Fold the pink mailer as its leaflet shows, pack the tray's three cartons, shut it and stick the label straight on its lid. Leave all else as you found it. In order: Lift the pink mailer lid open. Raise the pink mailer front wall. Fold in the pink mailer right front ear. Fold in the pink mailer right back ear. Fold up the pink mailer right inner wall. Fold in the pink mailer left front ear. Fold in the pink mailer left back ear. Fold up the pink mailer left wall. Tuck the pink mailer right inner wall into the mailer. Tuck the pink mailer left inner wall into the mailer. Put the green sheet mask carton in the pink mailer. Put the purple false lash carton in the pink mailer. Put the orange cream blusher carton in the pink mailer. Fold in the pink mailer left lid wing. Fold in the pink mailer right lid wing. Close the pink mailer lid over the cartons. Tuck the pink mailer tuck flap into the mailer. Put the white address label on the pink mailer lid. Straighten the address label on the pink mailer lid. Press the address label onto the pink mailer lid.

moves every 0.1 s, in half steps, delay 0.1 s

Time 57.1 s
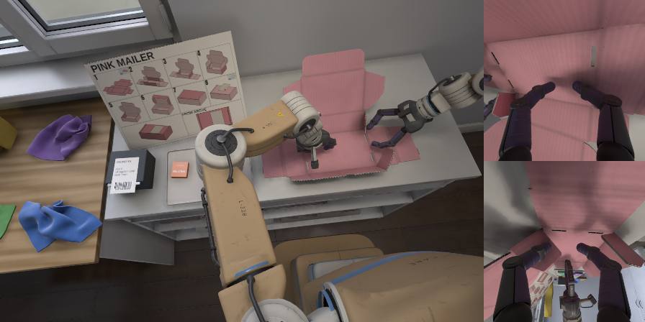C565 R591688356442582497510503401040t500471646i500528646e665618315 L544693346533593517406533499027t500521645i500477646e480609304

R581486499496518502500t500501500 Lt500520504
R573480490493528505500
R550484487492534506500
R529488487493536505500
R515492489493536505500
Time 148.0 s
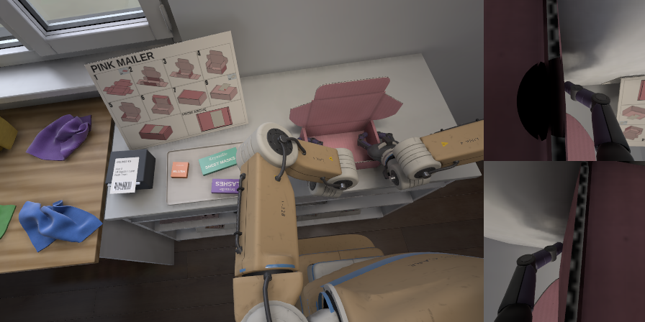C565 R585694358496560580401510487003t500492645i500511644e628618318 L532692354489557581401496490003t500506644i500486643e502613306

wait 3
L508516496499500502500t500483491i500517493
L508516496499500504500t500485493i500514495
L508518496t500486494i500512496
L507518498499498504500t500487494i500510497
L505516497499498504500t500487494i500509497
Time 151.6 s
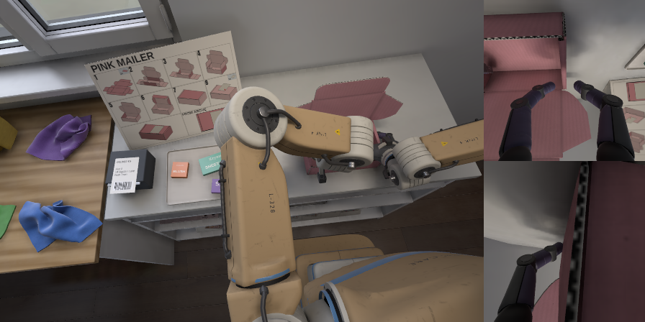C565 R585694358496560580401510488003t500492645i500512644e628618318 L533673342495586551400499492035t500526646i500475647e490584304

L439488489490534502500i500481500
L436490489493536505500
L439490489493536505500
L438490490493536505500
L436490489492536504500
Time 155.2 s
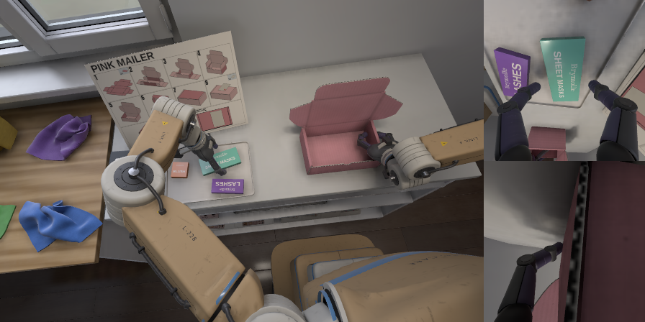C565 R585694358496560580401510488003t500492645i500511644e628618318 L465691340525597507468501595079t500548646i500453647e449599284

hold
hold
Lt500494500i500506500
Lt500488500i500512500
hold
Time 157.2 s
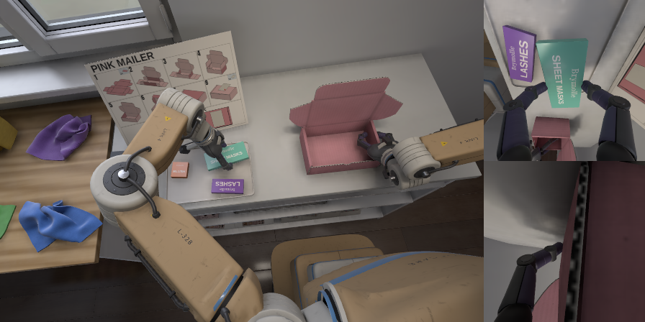C565 R585694358496560580401510488003t500492645i500512644e628618318 L474682339525597508471500596053t500535646i500465647e448594283

L596468491500512500500e526478522
L597474492500512500500
L598478495498512499500
L598482498498510499500
L601488500500508500500
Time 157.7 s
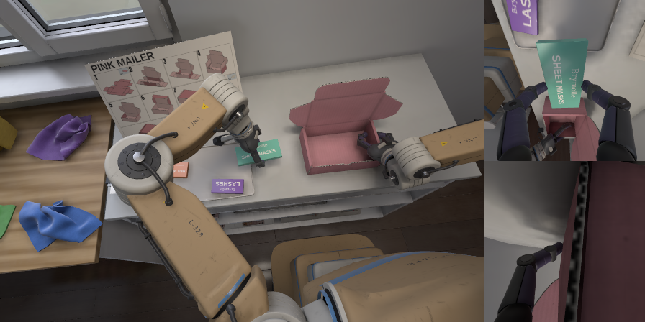C565 R585694358496560580401510488003t500492645i500511644e628618318 L500675337525597505482500598053t500535646i500465647e455590289

L603492504
L602494509501504498500
L599494509500504497500
L600496507498504499500
L599496509500504500500
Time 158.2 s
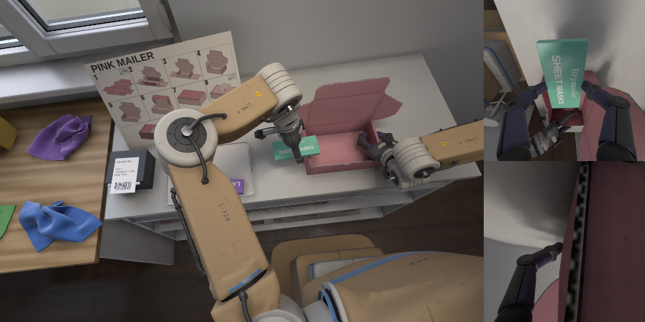C565 R585694358496560580401510488003t500492645i500512644e628618318 L527673339526597503487501599053t500535646i500465647e471590299

L599494509503504500500
L592496508501504498500
L556498505
hold
L501496498
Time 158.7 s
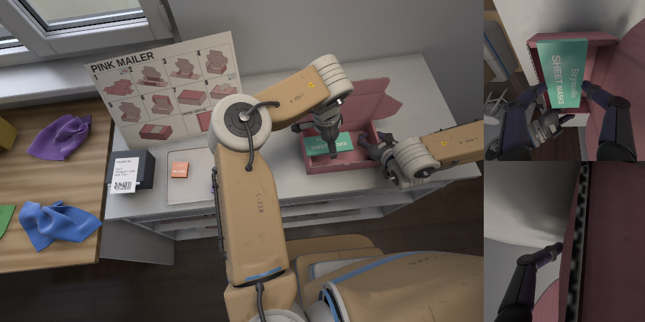C565 R585694358496560580401510488003t500492645i500512644e628618318 L548673341526597502489501599053t500535646i500465647e490591305

hold
hold
hold
L497498497e501490498
L496498499e501490498
Le500498500
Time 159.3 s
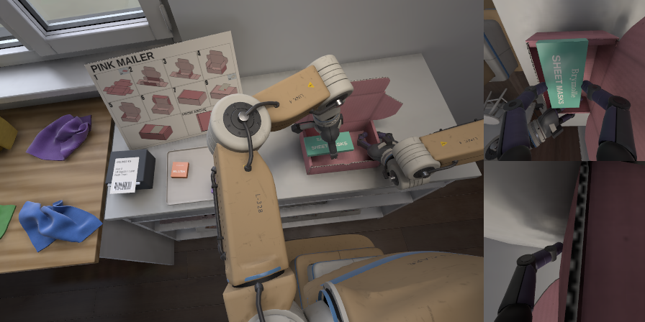C565 R585694358496560580401510488003t500492645i500512644e628618318 L548673341526596502490500599053t500535646i500465647e490590305

hold
hold
L526516506
L550538515
L538558513
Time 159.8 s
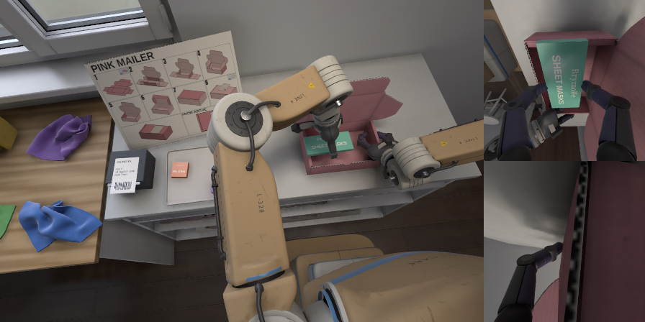C565 R585694358496560580401510488003t500492645i500512644e628618318 L550675342526596502490500599053t500535646i500465647e492591306

L515568510502500501500
L508562506
L515548504
L517534504
L519520502
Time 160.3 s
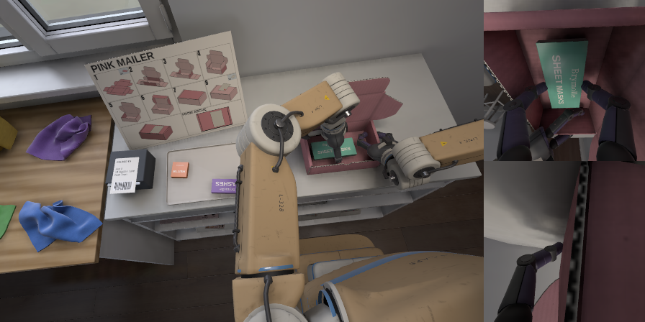C565 R585694358496560580401510488003t500492645i500512644e628618318 L556691345526597502490501599053t500535646i500465647e503602307

L511510499
hold
hold
hold
Lt500495499i500507499
Lt500501500i500501500
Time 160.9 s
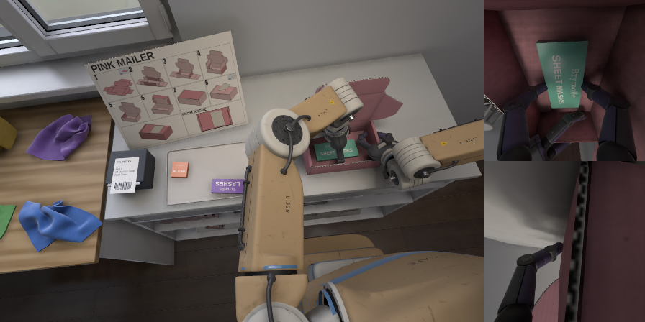C565 R585694358496560580401510488003t500492645i500512644e628618318 L559694346526597503490500599053t500535646i500465647e506604307

Lt500502500i500498500
Lt500504500i500496500
hold
Lt500503500
hold
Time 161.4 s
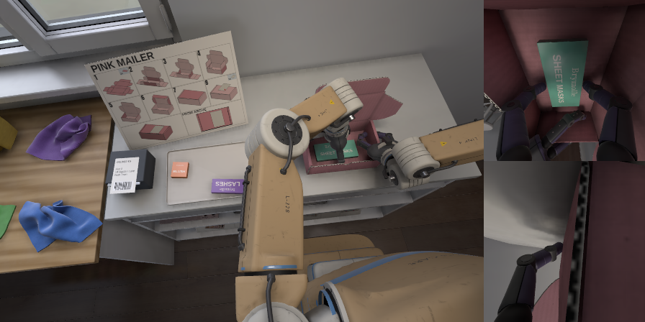C565 R585694358496560580401510488003t500492645i500512644e628618318 L559694346526597503490500599061t500540646i500461647e506604307

Lt500502500
hold
Lt500502500i500499500
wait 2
L501474498
L500452497i500499500
L499438494
L502432488
L502428481t500499500
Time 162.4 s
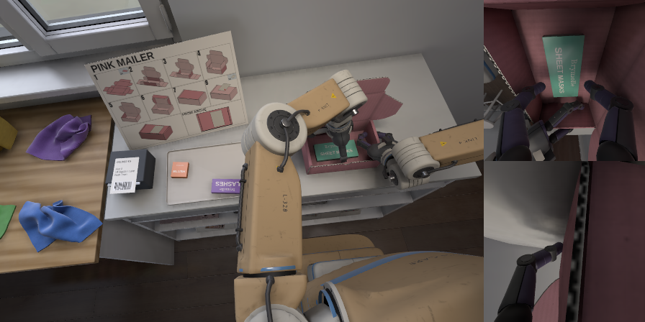C565 R585694358496560580401510488003t500492645i500512644e628618318 L559686345526597503489500599063t500541646i500461647e504599307

L495430478t500501500i500499500
L458448478t500501500
L422472482498504499500
L402488481
L398496479497504500500
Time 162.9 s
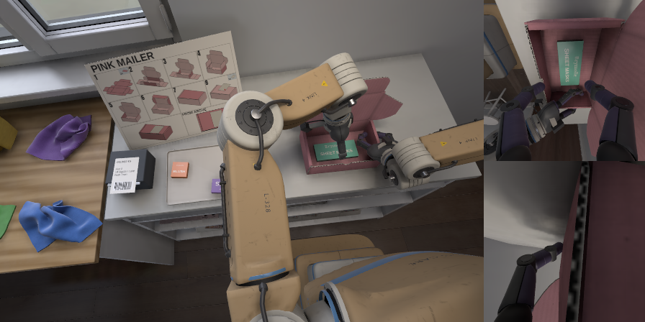C565 R585694358496560580401510488003t500492645i500512644e628618318 L551671341526597503490499600065t500542646i500460647e492589305

L402500474499504502500
L404504472499506502500t500499500e420492468
L402506471499506502500
L405506471
L402506471500504500500
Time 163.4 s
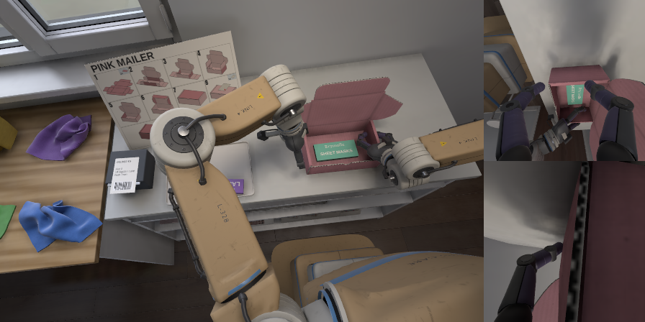C565 R585694358496560580401510488003t500492645i500512644e628618318 L524672335526597502495500600065t500541646i500460647e468588297

L404506472500506500500
L405506471497506500500
L405506471497506500500
L405506471499504502500
L405506471500504503500
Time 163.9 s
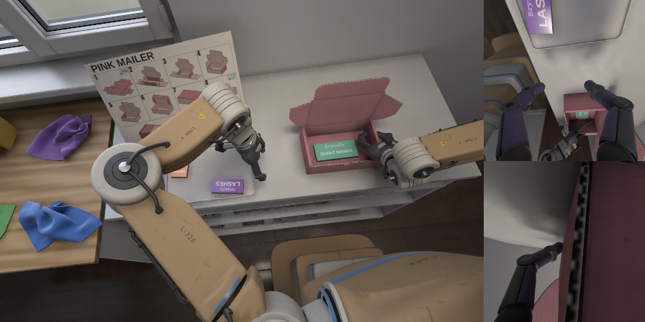C565 R585694358496560580401510488003t500492645i500512644e628618318 L497674327527596500499500600064t500541646i500460647e450590284

L402506471500504503500e464498452
L405506474500504500500
L405504474500504500500
L411504473499504502500
L447502482499504502500
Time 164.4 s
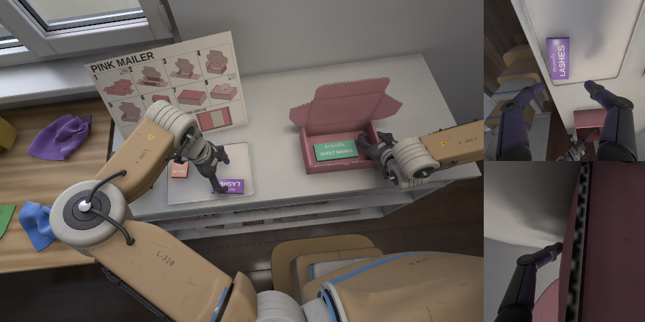C565 R585694358496560580401510488003t500492645i500511644e628618318 L470676320527596500503500600064t500541646i500460647e439591270

hold
L501498498
hold
hold
hold
L504496498
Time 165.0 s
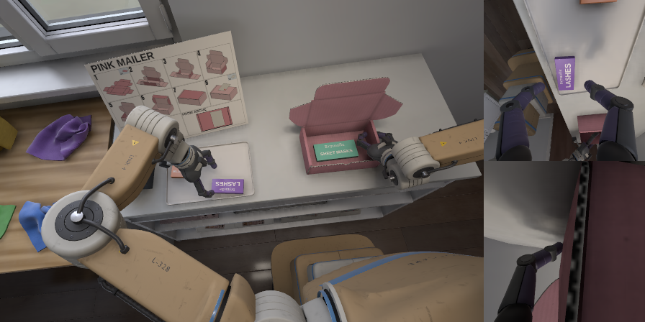C565 R585694358496560580401510488003t500492645i500511644e628618318 L463677318526596499505500600064t500541646i500460647e438591268

hold
hold
L503496500
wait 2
L527528499t500501500i500499500
L548556498
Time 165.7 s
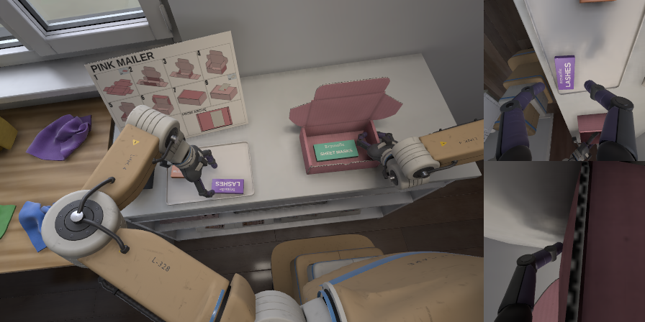C565 R585694358496560580401510488003t500492645i500512644e628618318 L463677318526597499505500600064t500541646i500460647e438591268

L545558498
L530550499
L517544498
L508536499
L501520498
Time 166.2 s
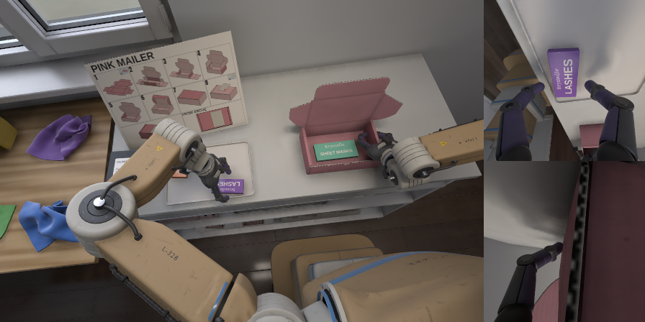C565 R585694358496560580401510488003t500492645i500512644e628618318 L472691318526597498505501600066t500542646i500459647e440598273

hold
L501498498
Lt500494500
Lt500488500
Lt500488500
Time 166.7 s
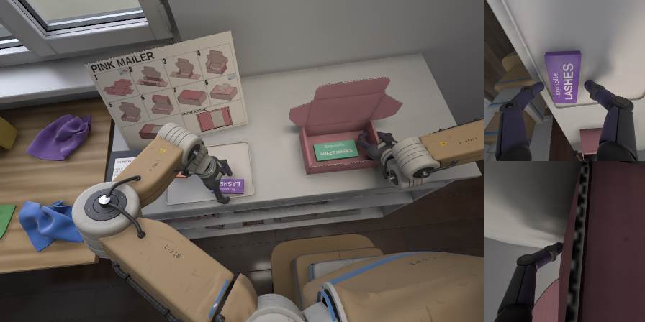C565 R585694358496560580401510488003t500492645i500512644e628618318 L473694318526596498505500600064t500539646i500459646e440599273

Lt500488500
Lt500500499i500504500
Lt500499499i500510499
hold
Lt500496499i500511499
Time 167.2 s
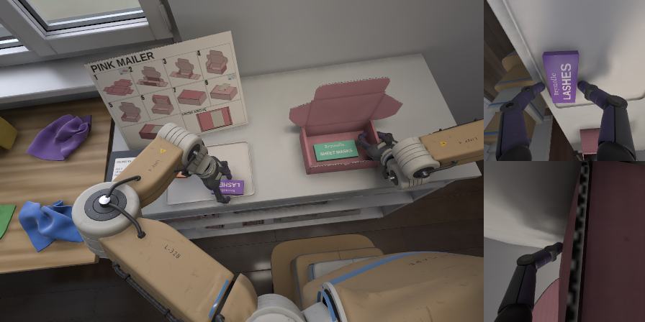C565 R585694358496560580401510488003t500492645i500512644e628618318 L473694318526597498505500600048t500529645i500464646e440599273

Lt500495499i500508499
Lt500495500i500507500
Lt500495499i500508499
Lt500494499i500510499
Lt500492498i500512498
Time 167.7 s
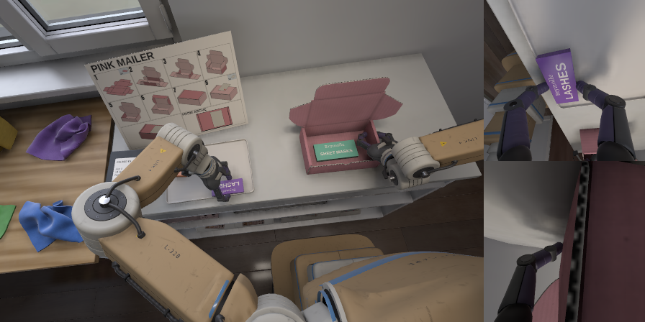C565 R585694358496560580401510488003t500492645i500512644e628618318 L473694318526597498505500600042t500526645i500468646e440599273

Lt500492498i500513497
Lt500491498
L503494500
L506470502i500513498
L515444507e506470502
L538436521500496500500
L559438533500492500500
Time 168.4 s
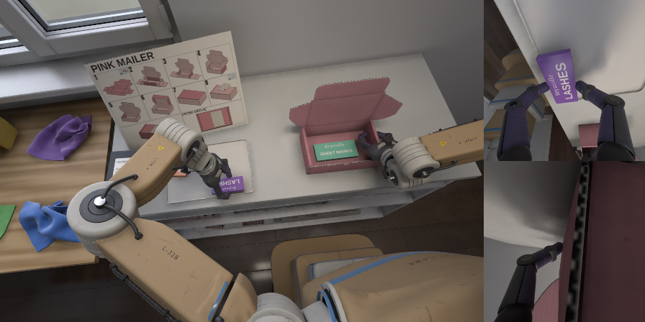C565 R585694358496560580401510488003t500492645i500512644e628618318 L474688319526596499505500600040t500526645i500468646e440596273

L575450544500492500500
L586462550500492500500
L592468552500492500500
L593474548500492500500
L599482537500494500500
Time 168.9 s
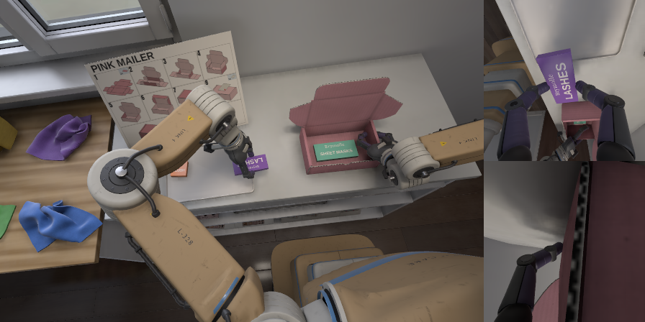C565 R585694358496560580401510488003t500492645i500512644e628618318 L494676331526597501497500600040t500526645i500468646e451590285

L605486527500496500500e567492550
L605492517501496498500
L610494511501496498500
L613496510
L610496511502498501500
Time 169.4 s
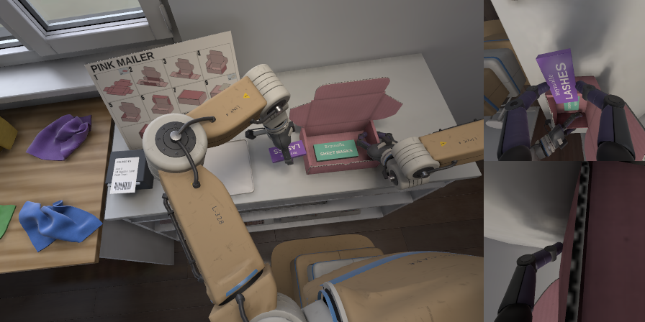C565 R585694358496560580401510488003t500492645i500512644e628618318 L522674338526597501492501600040t500526645i500468646e469590298

L609496509502496501500
L602496509501496498500
L564496504
L524496499
hold
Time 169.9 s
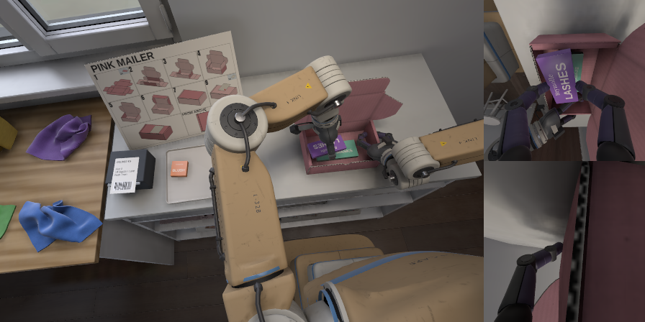C565 R585694358496560580401510488003t500492645i500512644e628619318 L548673341526597502490501599040t500526645i500468646e489591305

hold
hold
hold
L498498499
L496498499
hold
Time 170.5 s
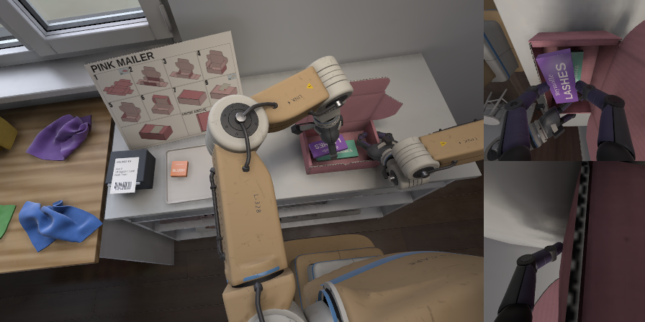C565 R585694358496560580401510488003t500492645i500512644e628619318 L548673341526597503490500599040t500526645i500468646e489591305

hold
L501498498
hold
L517502504500506500500
L545506511500518500500
L557518516500524500500
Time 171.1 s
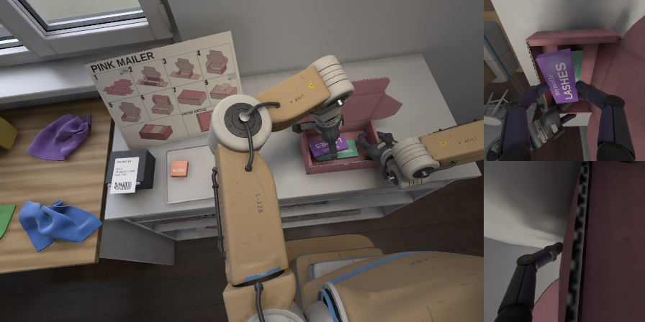C565 R585694358496560580401510488003t500492645i500512644e628619318 L550674341526597501493500600040t500526645i500468646e491591306

L546534517502520501500
L525548513502510501500
L510556510
L502552507
L499538502
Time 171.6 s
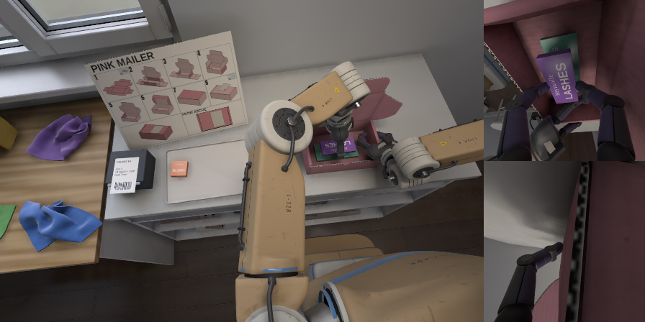C565 R585694358496560580401510488003t500492645i500512644e628619318 L558686345525597498505501600040t500526645i500469646e506598307

L498522499
L498508499
hold
hold
L500498497t500494499i500510498
Lt500498500i500503500
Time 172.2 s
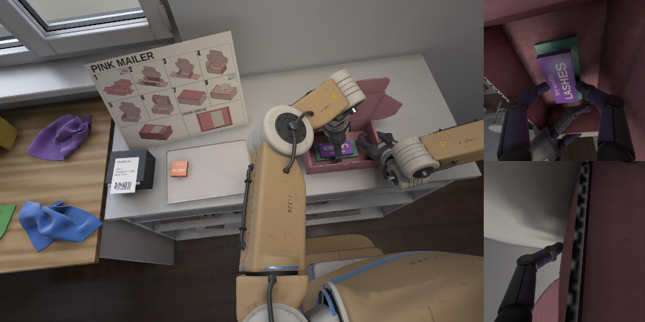C565 R585694358496560580401510488003t500492645i500512644e628619318 L558690346526597499505500600040t500526645i500469646e507602307

L500498497500502500500t500501500i500499500
Lt500503500i500497500
Lt500505500i500495500
Lt500511500i500493500
Lt500508500i500496500
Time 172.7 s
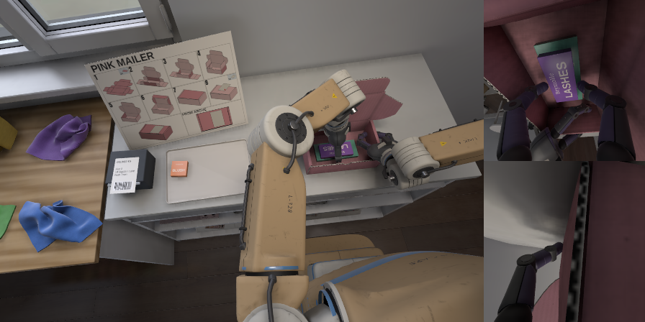C565 R585694358496560580401510488003t500492645i500512644e628619318 L558690346526597498506500600048t500530646i500465647e507602307

Li500499500
hold
Li500502500
Lt500502500
Li500501500
hold
L500492500
L500468497
L501438493
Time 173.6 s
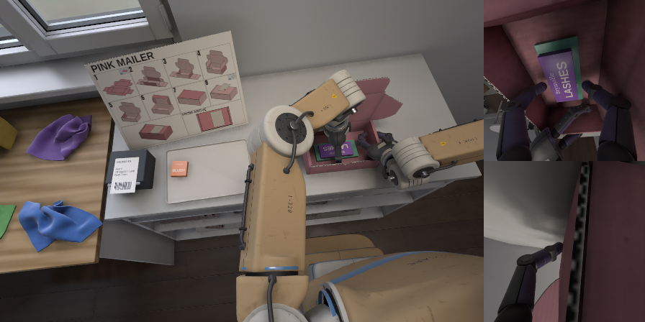C565 R585694358496560580401510488003t500492645i500512644e628619318 L558689346526597498506500600057t500537646i500463647e507600307

L502418481t500501500
L496418473500498500500t500506500i500494500e471442494
L458442476498488499500t500507500i500493500
L418470480498476499500i500493500
L399486481497468500500
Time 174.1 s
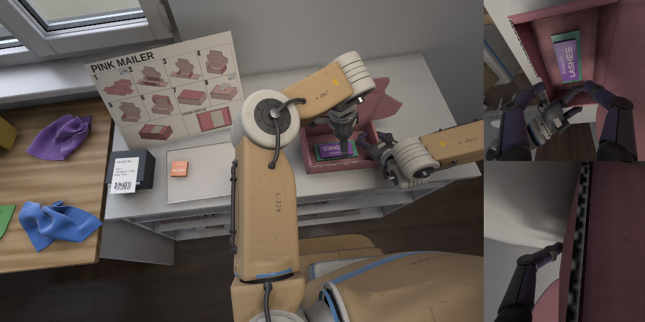C565 R585694358496560580401510488003t500492645i500512644e628618318 L555672342526597500502499600066t500542646i500460647e497589306

L399494481497466500500
L403500482497466500500
L403504482500464500500
L405504484500464500500
L406504482499464502500
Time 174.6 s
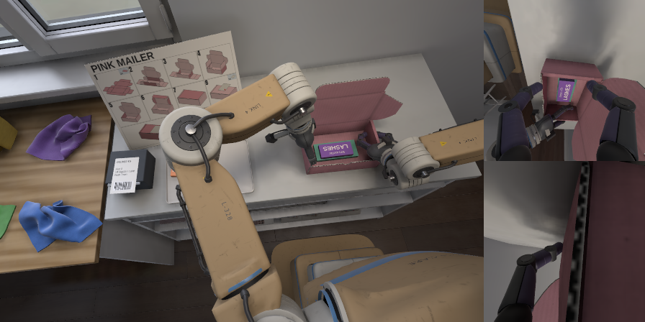C565 R585694358496560580401510488003t500492645i500512644e628618318 L528671338525596508470499595072t500545646i500456647e470590299

L405504484497464500500e432502454
L406504485499464502500
L406504482499464502500
L405504484500464500500
L406504485500464500500
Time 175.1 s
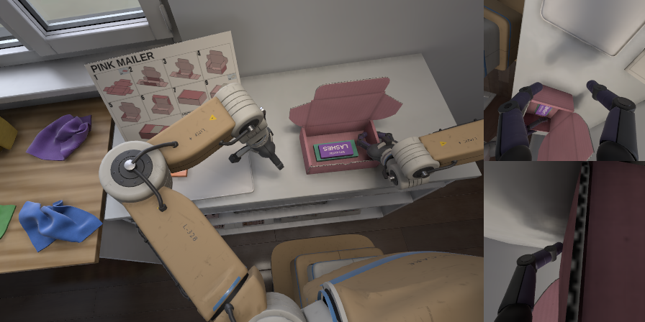C565 R585694358496560580401510488003t500492645i500512644e628618318 L502673334521597516440500580072t500545646i500456647e451592286

L406504485499464502500
L409502485499466502500
L407502483499464502500
L409502485502464501500
L406504485502464501500e475504451
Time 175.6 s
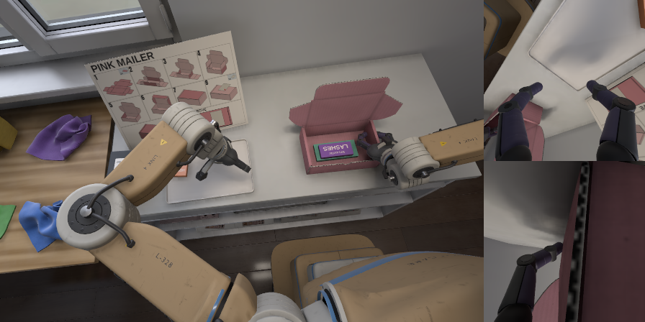C565 R585694358496560580401510488003t500492645i500512644e628618318 L476674330515597521417501556072t500545646i500456647e439595271

L407504483499464502500
L409502485499464502500
L409502485500464500500
L406502485502464501500
L406504485500464503500
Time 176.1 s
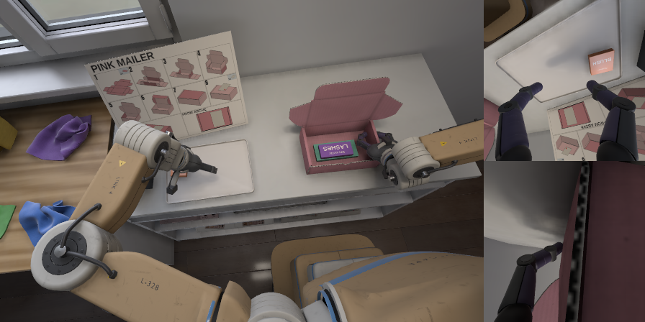C565 R585694358496560580401510488003t500492645i500512644e628618318 L450676326507597525403501525072t500545646i500456647e433597258

L413502486499466502500
L446500490499478502500
hold
hold
L503496500502500501500
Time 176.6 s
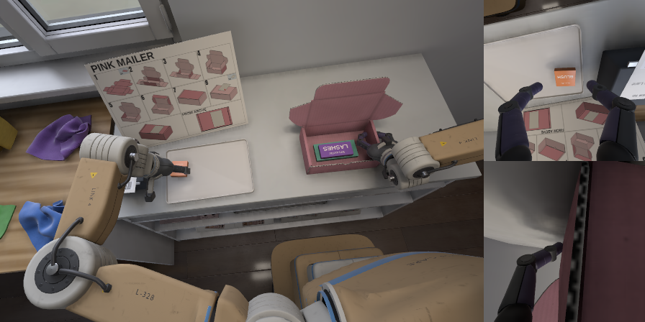C565 R585694358496560580401510488003t500492645i500512644e628618318 L432677324501597525400501502072t500545646i500456647e432598254

hold
hold
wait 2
L506496499
hold
hold
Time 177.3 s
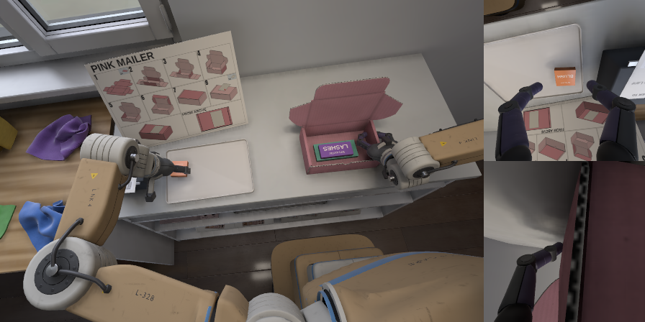C565 R585694358496560580401510488003t500492645i500512644e628618318 L432677324501597526400500502072t500545646i500456647e432598254

hold
L504528529t500498500i500503500
L505556556t500494500i500508500
L504560552t500498500i500502500
L503548531t500494500i500507500e518514538
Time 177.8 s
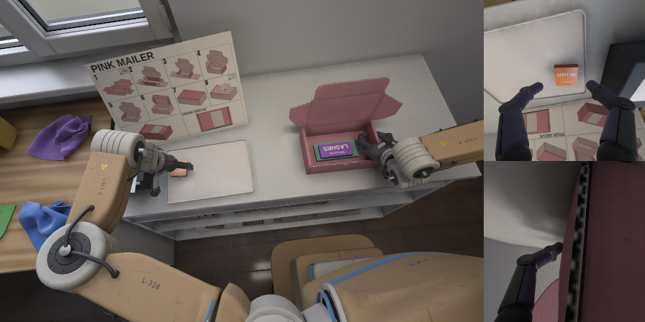C565 R585694358496560580401510488003t500492645i500512644e628618318 L433685332501597525400501502065t500542646i500460647e435601264

L501542514502498501500t500499500i500499500
R501512498 L500532503t500494500i500506500
L501518498t500488500i500512500
L500504497
Lt500497499i500505499
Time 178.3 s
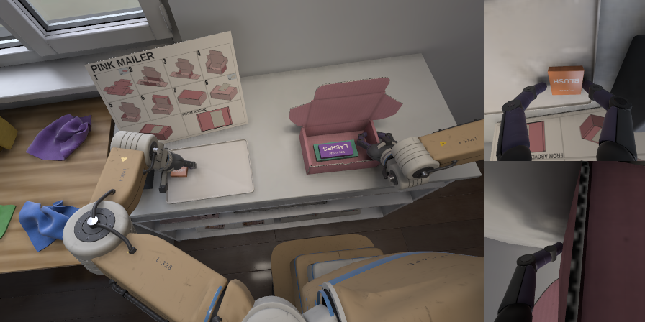C565 R585694358496560580401510488003t500492645i500512644e628618318 L433694334500597526400500501054t500535646i500465647e437603267

Lt500496499i500509498
Lt500492498i500514496
Li500513497
L503492500t500490498i500514497
L508470499
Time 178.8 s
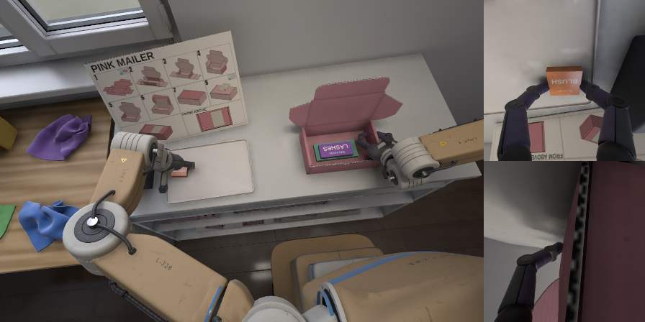C565 R585694358496560580401510488003t500492645i500512644e628618318 L432694334500597526400500501047t500533646i500469646e436603267

L521448499
L547446500
L572452500500498500500
L592462501500496500500
L601468503498496499500
